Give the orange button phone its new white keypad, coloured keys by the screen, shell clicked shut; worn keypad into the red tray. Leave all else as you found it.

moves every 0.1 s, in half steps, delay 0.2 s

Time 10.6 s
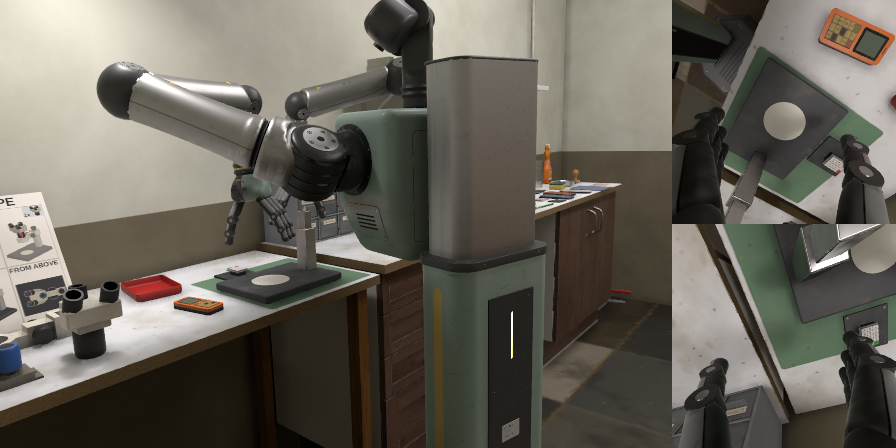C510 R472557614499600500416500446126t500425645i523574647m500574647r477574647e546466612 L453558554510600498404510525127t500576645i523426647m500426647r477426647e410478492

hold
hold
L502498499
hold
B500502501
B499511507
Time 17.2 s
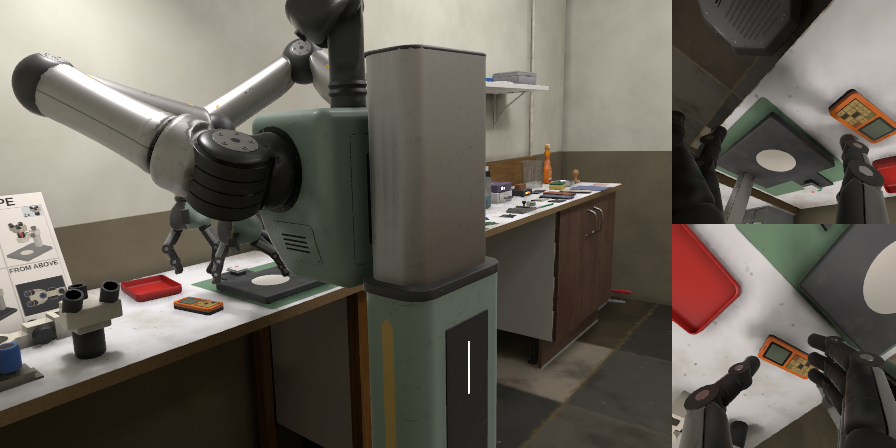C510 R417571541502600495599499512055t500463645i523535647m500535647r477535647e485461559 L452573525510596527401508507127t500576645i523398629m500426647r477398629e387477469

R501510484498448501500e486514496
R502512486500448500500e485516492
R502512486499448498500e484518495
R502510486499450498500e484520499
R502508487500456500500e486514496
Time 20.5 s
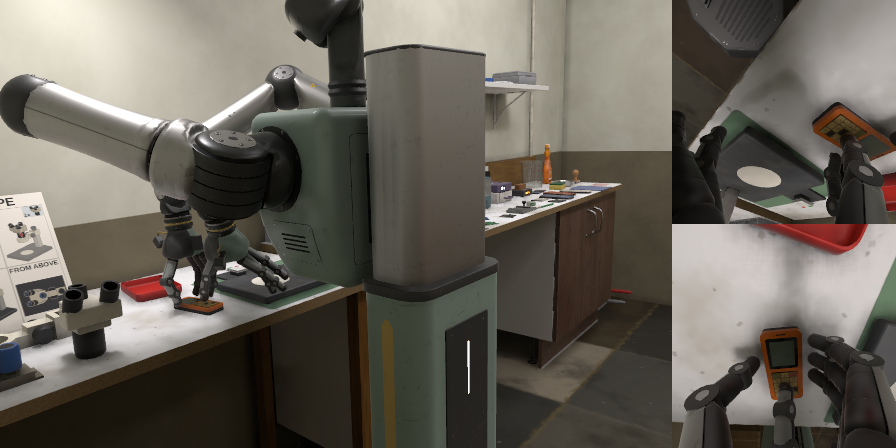C510 R415585533507600498554498584055t500463645i523535647m500535647r477535647e475474558 L444582525510596527401509507127t500576645i523398629m500426647r477398629e382485466

R503508501t500505500i500494500m500494500r500494500 L504506498
Rt500509500i500491500m500491500r500491500 L505506497499500498500
R502502499498500501500t500511500i500488500m500489500r500489500 L504508498500500496500
Rt500506499i500497499m500498499r500498499 L504510498499500494500t500498501
Rt500519494i500494498m500492497r500492497 L505514497498500492500t500497501
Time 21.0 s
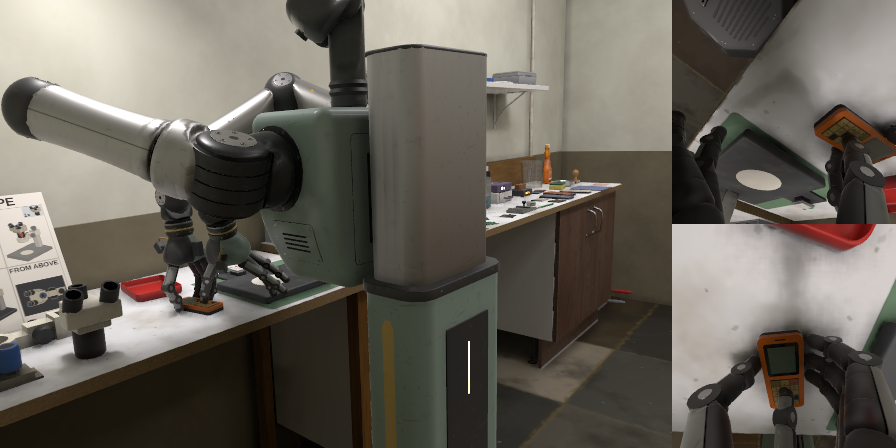C510 R415587533506600498554498584046t500467645i523532647m500530647r477530647e473478559 L445584525509596527401508507127t500578644i523398629m500426647r477398629e382486467

Rt500531487i500489496m500486495r500486495 L508518498497500490500t500496502
Rt500533486i500486496m500483495r500483495 L508522498498502488500t500494503
Rt500534486i500483496m500480495r500480495 L507526496497502486500t500492504
L505526497497500486500t500490505
L503524496t500487505
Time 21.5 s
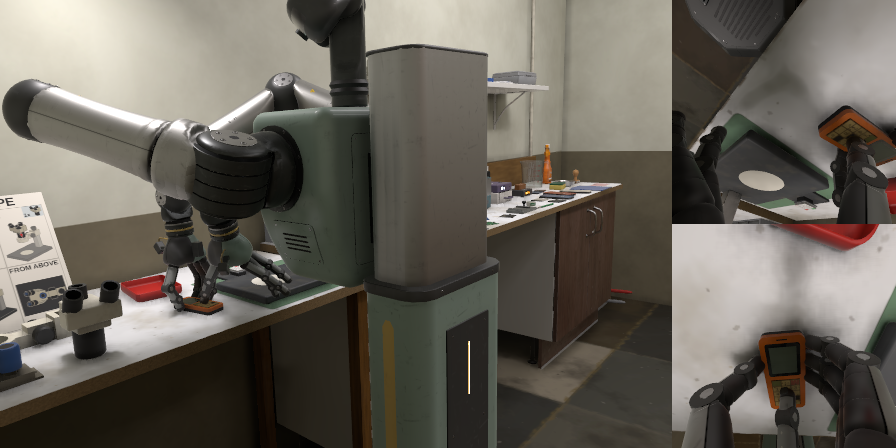C510 R415588533506600498554499584042t500470644i523529646m500529646r477529646e473479560 L446584525510595528401508507127t500583642i523398629m500426647r477398629e382487468

R503498501 Lt500485506
R503496501 Lt500484507
R503492501 Lt500483507
R503486501 Lt500482507
R503484501 Lt500481507
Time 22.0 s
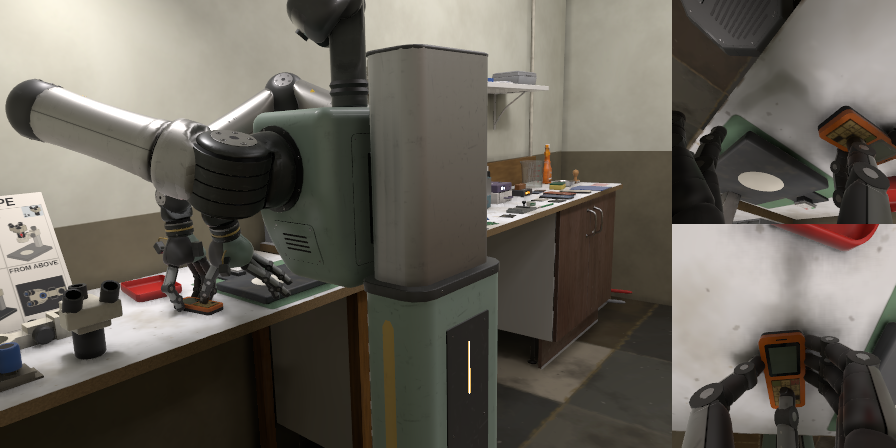C510 R415587533506600498554499584042t500470644i523529646m500529646r477529646e473479560 L446585525508596528400506507127t500582642i523398629m500426647r477398629e383487469

R500486500 Lt500480508
Lt500479508
R500496500 Lt500478508
Lt500477508
Lt500477508
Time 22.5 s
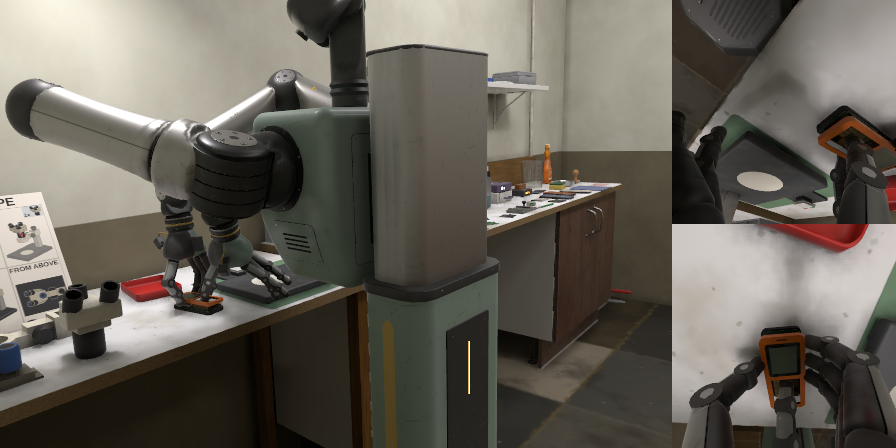C510 R416585533506600497554499584042t500470644i523529646m500529646r477529646e474477560 L446584525508596529400506507127t500580643i523398629m500426647r477398629e383486469

Lt500476508
Lt500475508
Lt500475508
R499500503 Lt500474508
Lt500474508
Lt500473508
R500500500 Lt500473508
Lt500472508
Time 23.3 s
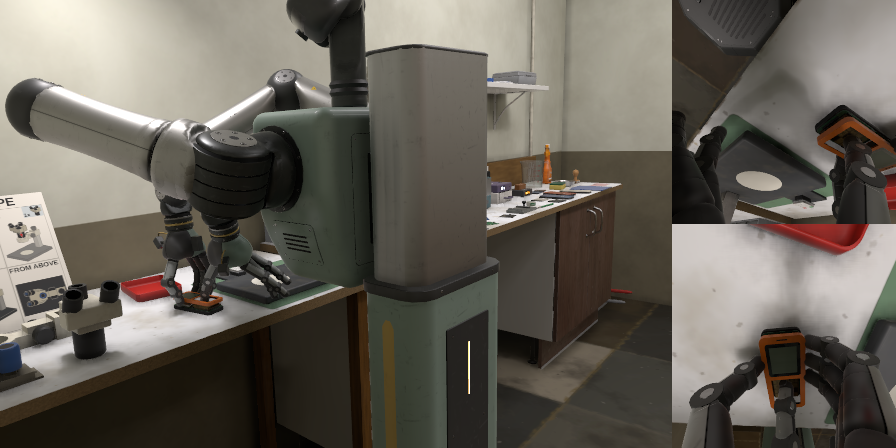C510 R415585533506600497554499584042t500470644i523529646m500529646r477529646e474477560 L445584525507596529400505507127t500579644i523398629m500426647r477398629e383486469

Rt500531488i500484497m500481495r500481495 L510522497
Rt500526491i500487498m500484496r500484496 L507512496496502484500t500472508
Rt500523493i500489498m500486497r500486497 L504500498496500488500t500482505m500502500
Rt500520494i500490498m500487497r500487497 L504476498496500488500t500491501m500505500
Rt500519495i500491498m500488497r500488497 L504452498497500490500t500495499m500508500
Rt500518495i500492498 L502446499t500498497m500510500e500470462
R504498500t500517496m500489498r500489498 L504458498t500495498m500511500
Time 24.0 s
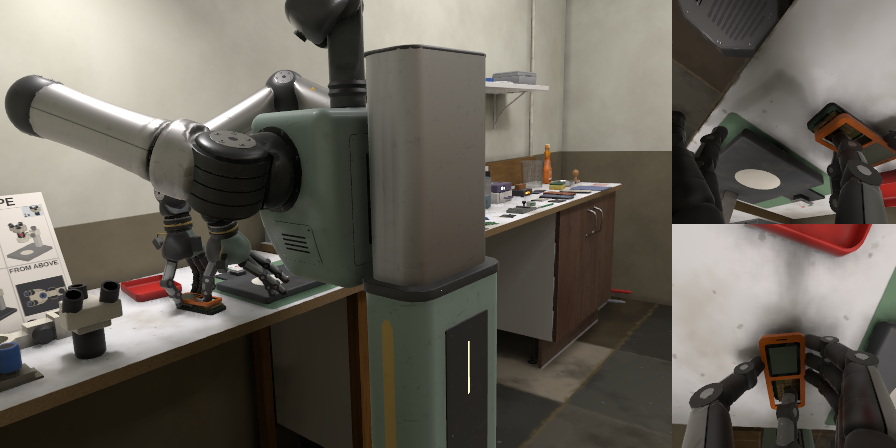C510 R415585533506600497554499584042t500470644i523529646m500529647r477529647e474477560 L444582525507596527400506507120t500565648i523398629m500428647r477398629e383484468

R508496507t500516496i500493499 L504478500t500493499m500511500
R512494519m500490498r500490498 L503492501t500493499m500511499
R524488537 L503498501500500500500t500494500m500511500
R536482556501500502500t500516496 L503500501t500494500m500511500
R545476573 L503500501500506500500t500494500m500511497
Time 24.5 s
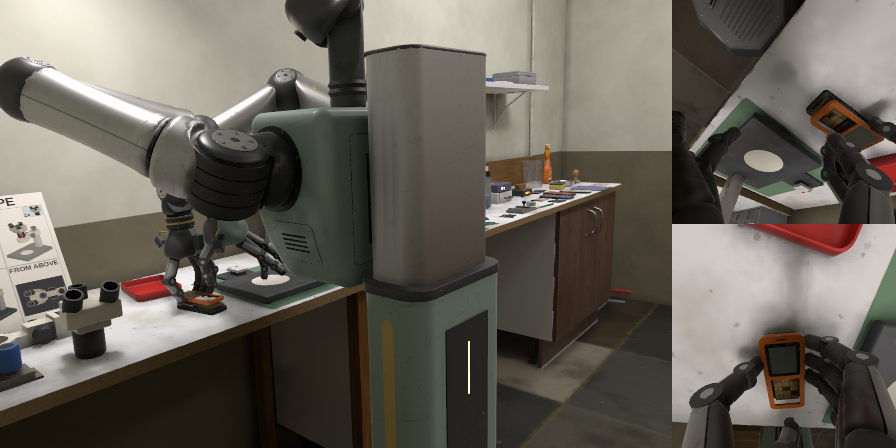C510 R416584535506600497554499584043t500469645i523530646m500529647r477529647e476476561 L444573525510596527401509507098t500559645i523398629m500444647r477398629e383479462

R554472587501500502500r500491498 L500502500498514501500t500493500m500512492
R557472592501500502500t500515496 L494504501496526502500t500492500m500512488
R557472592 L489504501495536503500t500491498m500511487
R561476581501500502500 L488504502494546505500t500491495m500510491
R566476565 L488506502494552505500t500491492m500503495
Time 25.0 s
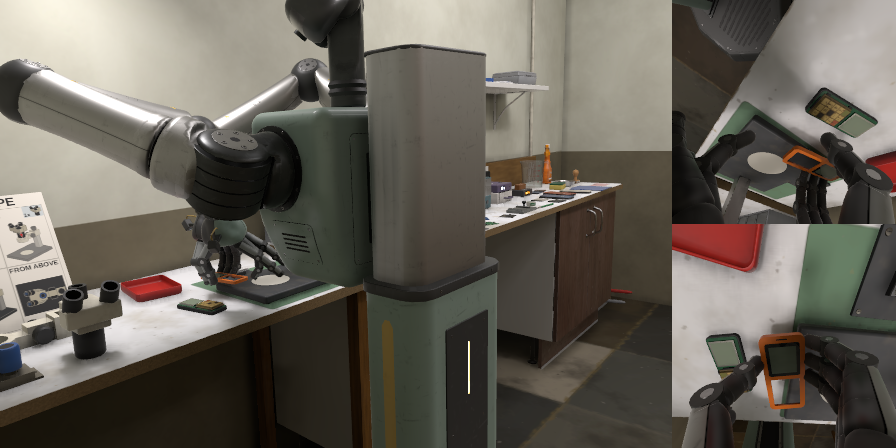C510 R428578555504600498554499584043t500469645i523530647m500529647r477529647e490469575 L444574525512596525402508517071t500551645i523398629m500463640r477398629e383480461

R575480535501500502500 L487506500494554505500t500491489m500503498e502498508
R583484504 L485506501495554507500t500491487m500502499e505496513
R593488474503500501500 L485506501497556506500t500490490e509492518
R597490456503500501500 L487508500497556506500t500494498
R599492448501500502500e562482510 L487506500497556508500t500500504i500501501m500507498r500501501
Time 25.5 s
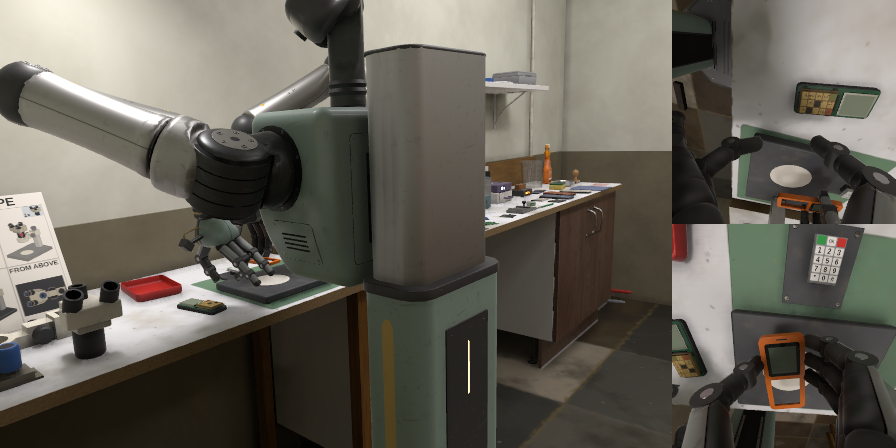C510 R446572569502600498554500584043t500469645i523530647m500529647r477529647e509463586 L439575526517598512420506560048t500537635i523398629m500471631r477398629e383480462

R599494448e561484509 L488508502496556509500t500504502i500500501m500501500r500500501
R589494454501500502500e553488506 L488508502497554508500t500500498
R576494460e543490505 L487508500500554509500t500497496
R554496469e529494503 L487508500500556509500
R534496480e516496501 L488510499500556509500t500497499
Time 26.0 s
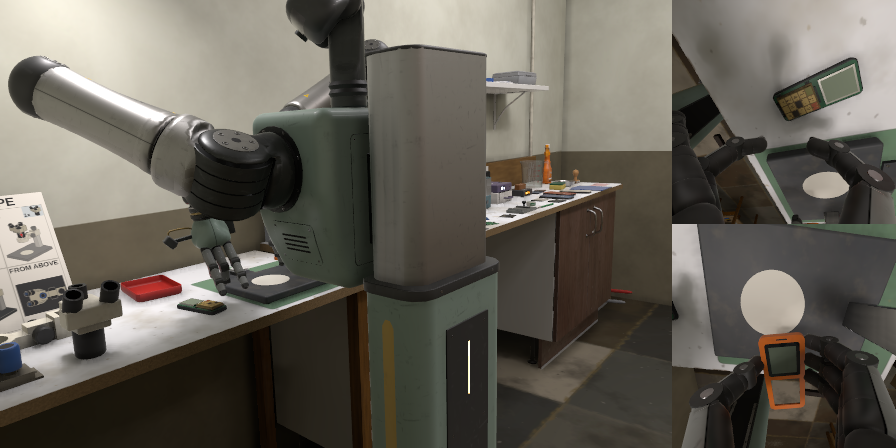C510 R472571556500600500554500584043t500469645i523530647m500529647r477529647e527458588 L436578526514599500460505592042t500533632i523397629m500475630r477397629e386478468

R515498490 L488510499502554508500t500498500
L488510499502554508500t500498500
R501500497 L488510499503556510500
L488508499505554509500
L490508498504548507500
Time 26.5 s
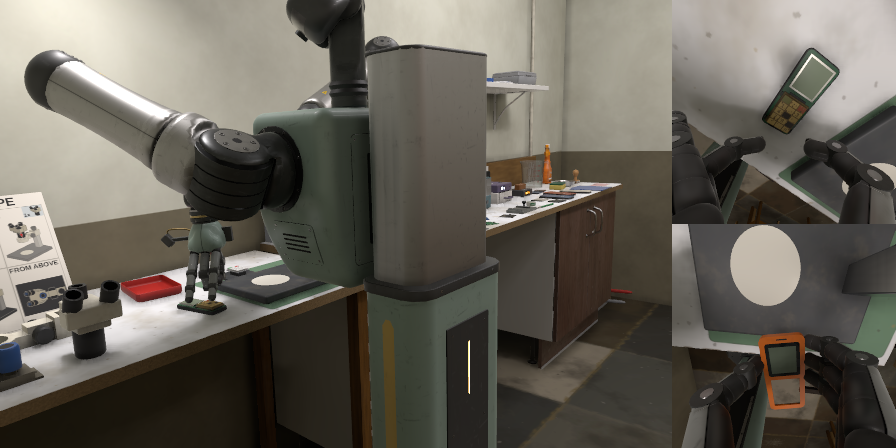C510 R480570552500600500554500584043t500469645i523530647m500529647r477529647e531456588 L432580526507600496506503600039t500530629i523398629m500473630r477398629e390475474

L492506497503542505500e506492503
L495504498504528503500
L497502499503516501500
L499500498501508502500
L499500498501504502500
